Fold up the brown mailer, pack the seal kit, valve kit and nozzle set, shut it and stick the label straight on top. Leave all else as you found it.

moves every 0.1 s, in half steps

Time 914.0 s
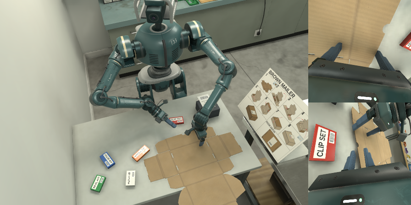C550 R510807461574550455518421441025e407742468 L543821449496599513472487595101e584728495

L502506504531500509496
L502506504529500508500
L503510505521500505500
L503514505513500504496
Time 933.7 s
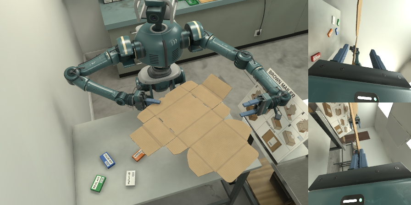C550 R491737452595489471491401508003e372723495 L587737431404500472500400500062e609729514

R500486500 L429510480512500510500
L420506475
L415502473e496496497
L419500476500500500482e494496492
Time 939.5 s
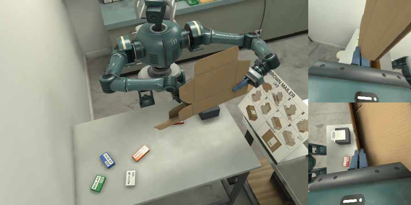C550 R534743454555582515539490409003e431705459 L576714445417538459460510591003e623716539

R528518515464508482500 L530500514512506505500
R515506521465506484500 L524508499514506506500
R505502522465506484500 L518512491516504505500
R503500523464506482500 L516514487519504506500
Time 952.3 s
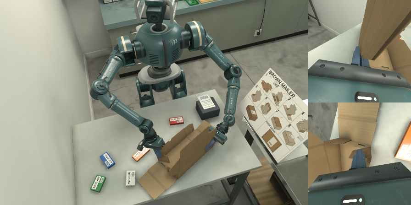C550 R488804411529589466418542540000e415719461 L548807420431536438433501574003e601760522

R520508566487500487500
R506488539501500497500
R496464504514500511510
R492458479522502520506
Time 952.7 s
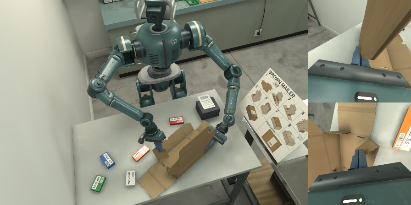C550 R489800417528591468418539541006e413716462 L548807420431536438433501574003e601760522

R495468476524502521515
R497478477522506518500
R499488476517510512527
R501494479512512510500
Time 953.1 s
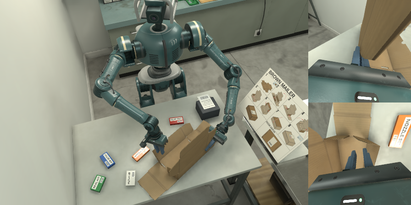C550 R488796412516597481417523550025e421713460 L548807419431536437433501574003e601760522

R502496481511512508522
R502496481510512506500
R502498481507512505518
R502498481507512505500
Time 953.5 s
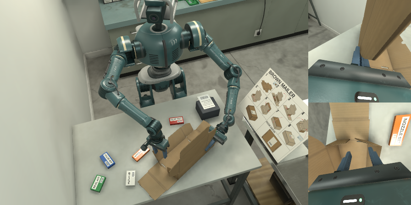C550 R489795408510599487420516558055e427715458 L548807419431536437433501574003e601760522

R503498483507512505518
R503498483507512505500
R504498482509512504518
R504498482509512504500
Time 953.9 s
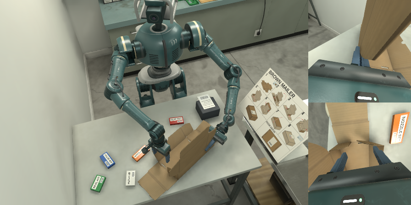C550 R489795404505600493426509566082e434717457 L548807419431536437433501574003e601760522

R503498483507512505518
R503498483507512505500
R503498483507512505514
R503500487507510505500
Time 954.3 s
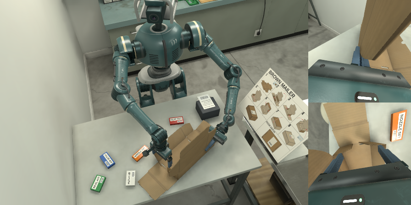C550 R490795401501600499431502573106e443720457 L548807419431536437433501574003e601760522

R503498487504508504500
hold
hold
R500500500500500500500
hold
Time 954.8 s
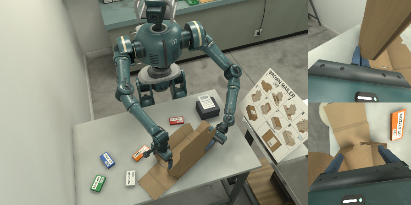C550 R490795399500600500433500575106e447721458 L548807419431536437433501574003e601760522

hold
R497510504
R497518508
R498524505
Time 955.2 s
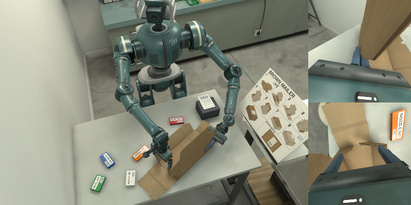C550 R490796400500600500433499574106e447722458 L548807419431536437433501574003e601760522

R503526501500502500493
R510522493
R513516487500500500484
R513510487
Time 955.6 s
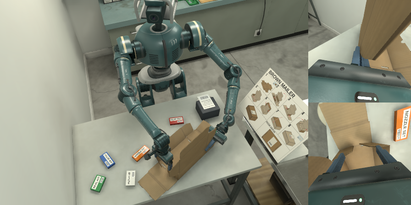C550 R491800399499600500434499575094e452726459 L548807419431537437433501574003e601759522

R512512489500500500481
R512514489
R513518491499500498492
R518516500
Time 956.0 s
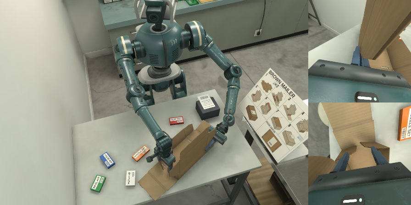C550 R494802396499600500434499575067e461731461 L548807419431537437433501574003e601760522

R522514512
R525514519
R523514520
R517516516
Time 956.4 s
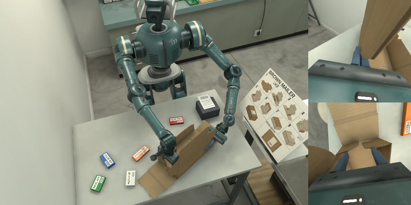C550 R498803399499600500434499575067e461730461 L548807420431536438433501575003e601760522

R510520511
R504520507
hold
R496516502
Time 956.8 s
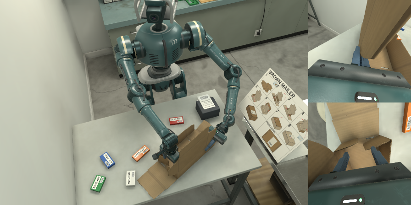C550 R500803401499600500434499575067e461730461 L548807420431536438433500575003e601760522

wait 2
R496516502
Re488514499
hold
R496516502e487524500
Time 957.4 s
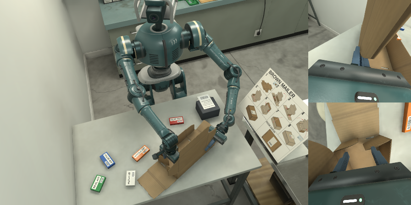C550 R500803401500600500434499575067e461731461 L548807420431536438433500575003e601760522

R496516502e487528500
Re487526502
hold
Re492524502
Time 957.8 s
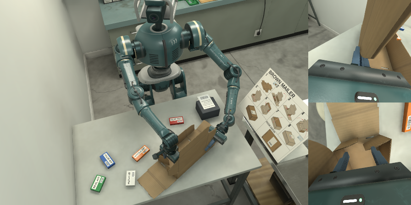C550 R501803401499600500433499575067e460734462 L548807420431536438433501575003e601760522

R496516500
Re493528504
R496516500498500496500
R494514501495500494500
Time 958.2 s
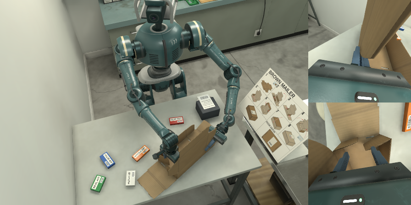C550 R501803401500600500433500575067e459738462 L548807420430536438433500575003e601760522

R490514498490508494500
R487514496490518494500
R484514495495526494500
R484516495498530496500
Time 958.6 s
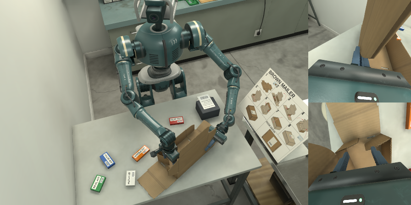C550 R500802400504600494442507581066e451740461 L548807420430536438433500575003e601760522

R484518495500528500500
R485520496501524502500
R487520497504516504500
R490522498509508504500
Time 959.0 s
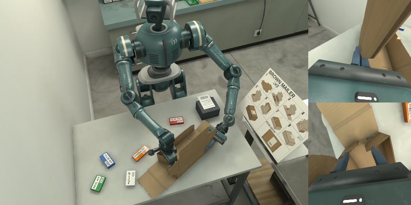C550 R498802399502600496456505590067e453739461 L548807420430536438433500575003e601760522

R494522496510504506500
R491520500510502506500
R492520506507496505500e572488522
R497520508504488503500e547496517
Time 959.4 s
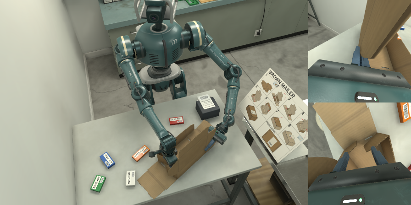C550 R498803399499600502456497590067e468735465 L547807420431537438433501575003e601760522

R500522509503480501500e513508507
R502522508503476501500e491516500
R505524511503472501500e488518495
R509524509503470501500e502510504
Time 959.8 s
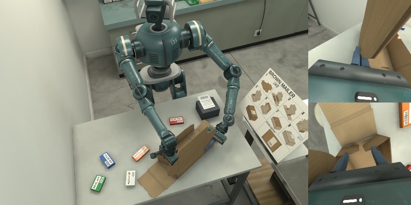C550 R499803400498600502443497582067e468735465 L547807420431537438433501575003e601760522

R507522510503472501500e509512504
R505522511504480500500e495514498
R501522511504488500500
R496522511
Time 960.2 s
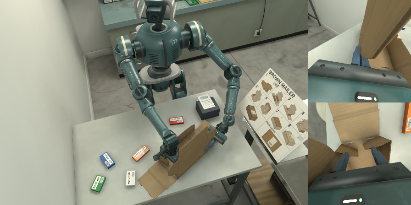C550 R501803400498600501432498573067e467736464 L548807420431537437433501574003e601760522

hold
hold
R496520511501498506500
R496520511496498513500
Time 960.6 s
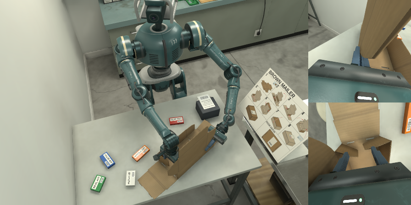C550 R501803400497600500432498573067e466736464 L548807420431537438433502575003e601760522

R496522509494498514500
R496522509496498513500
R496522509498498510500
hold
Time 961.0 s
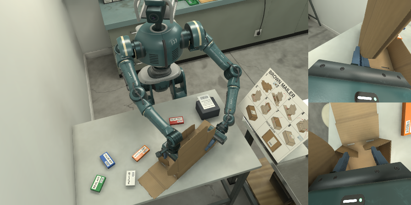C550 R501803400489599493432498573067e463738463 L548807420431537437433502575003e601760522

hold
hold
hold
Le506480490
Le510468484
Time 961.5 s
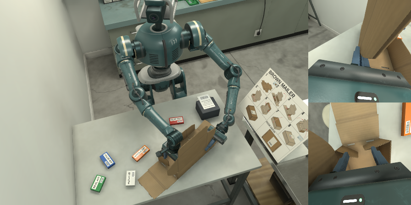C550 R501803400489599493432498573067e463738463 L548807420431537437433502574003e602758522

L500498496e509466482
Le507470483
Le504470482
Le503472483
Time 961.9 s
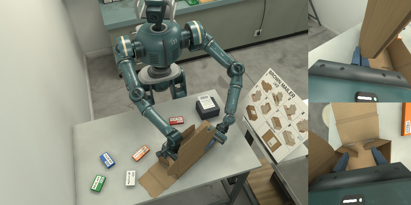C550 R501803400489599493432498573067e463738463 L548807420431537437433502574003e604751518

Le500472482
L498498496e500472482
Le497472481
L497498495e495472480
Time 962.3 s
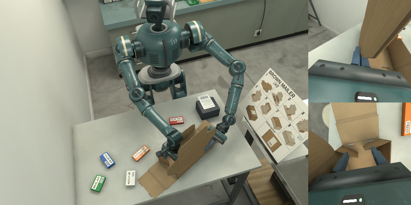C550 R501803400489599492432498573067e463738463 L548807420431537437433502574003e603745514

Le493472481
Le491472478
L497498495500498504500e488470477
Le486470476
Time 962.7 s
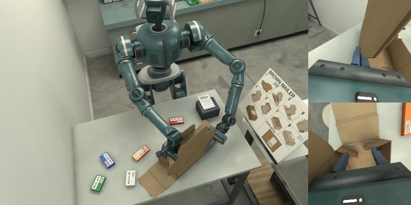C550 R501803400489599492432498573067e463738463 L548807420431537437433502574003e602738509

Le484472477
L496498496e477470471
Le472466471
hold
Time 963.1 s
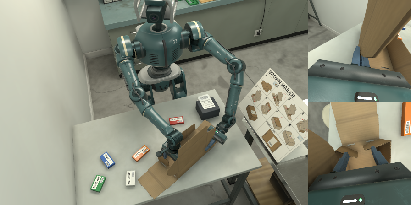C550 R501803400489599493432498573067e463738463 L548807420432537437433502574003e597731504

hold
hold
R497520504505500502506 L497498495499498503540
R498518501 L499498498502500504540
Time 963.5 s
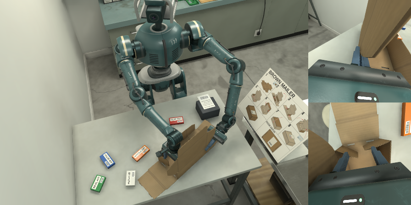C550 R501803400489599493432498573068e464737464 L548807420432537437433502574003e597730503

L509500518502500504540
R495520498 L524506539503500501540e543500537
R494520501504500503500 L530514546506500495538e548500543
L526526543513502487500e532488529
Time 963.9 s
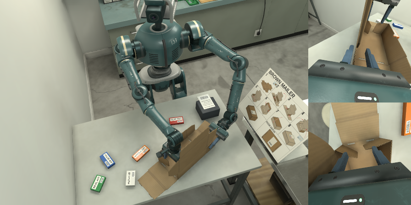C550 R501803400489599493431498573073e466737464 L552807427432539438433501574040e603730508

L515534530520504478500e509476504
L506536521522504478500e496476493
L483528533516504483500e507492505
L459514543e525512528
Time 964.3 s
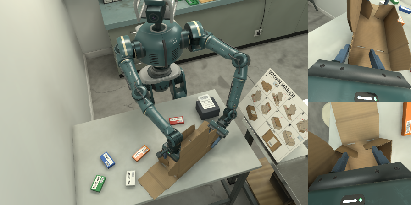C550 R501803400490599494431498573072e466737464 L553813434437556446435500576060e605726510

L441504530504500498500e520524526
L431502506502500499500
L427500476
L432504458
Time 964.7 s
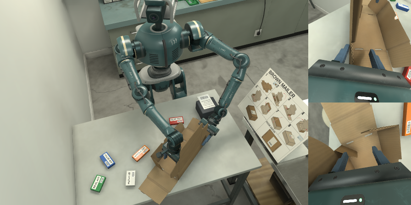C550 R501804399490599493431498573073e466737464 L540813436438557446435501576060e606731511

L449502443
L465504444503502501490
L495494480504502498500
R498506505 L523482529504502496490
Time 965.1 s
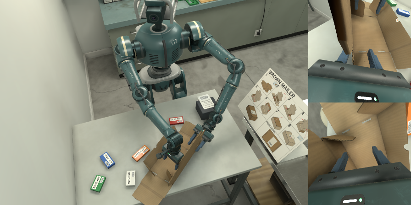C550 R501806400489599495432496573073e467738465 L533813427437556446435500576050e599732505

L543460559
L544448565502500499486
L535446556
L524448548500500500480
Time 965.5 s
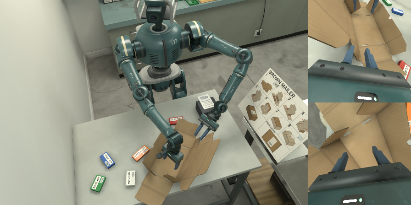C550 R500806400488599495432496573073e467737465 L541803440438557446435500576031e610723515

L510458546
L496474549500500500485
L472490559502500499500
L453502571505500497492
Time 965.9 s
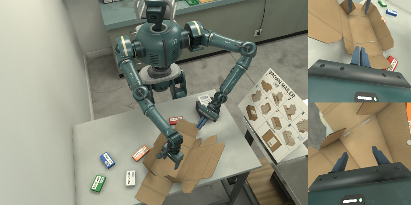C550 R500806400488599495432495573073e467737465 L540796451438558446435501576005e617720524

L441512574506502495500e514552531
L441526566507500492500e505560518
L460556540509500491500e488558495
L483576506509500491500
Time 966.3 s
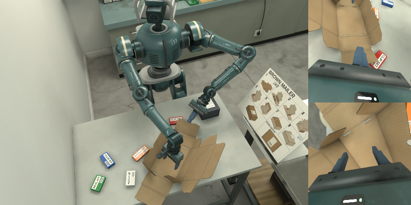C550 R500806400488599495432496573073e467738465 L529802464442564450435500576000e617732527

L514570470
L536548444
L542524423494500505500
L529508416488500513500
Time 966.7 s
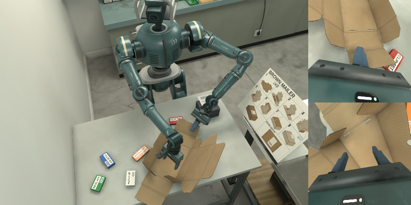C550 R500806400488599495432496573073e467737465 L535813453442565450435500576000e612733520

L490502422488500513500
L447500435493500508500
L427498454496500504500
L439496472
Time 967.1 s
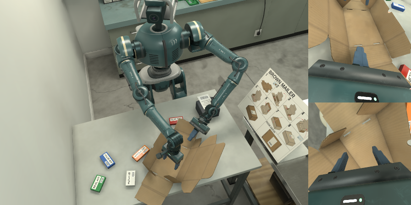C550 R500806400488599495432495573073e467737465 L527814439438557447435500576000e604738512

L487490502
L539478525500498500510
L569466544500494500506
L567460553501488502507
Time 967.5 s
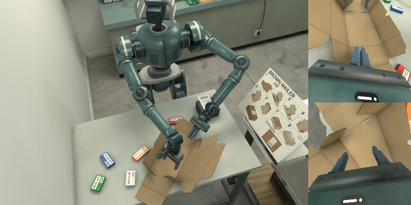C550 R500806400488599495432495573073e467737465 L531809443439557445434500575002e609735517

L549462553499476503500e556532602
L530468550499468503514
L523476545499464503500
L517478538497462504507
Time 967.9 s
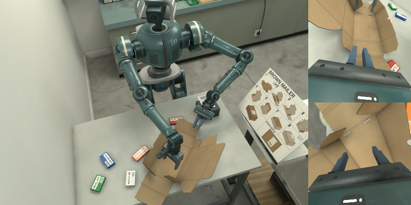C550 R500806400488599495432495573073e467737465 L539802454450556433419499559018e618745538

L514484536497462504500
L510488533497462504506
L506492530497462504500
L501498529497462504507
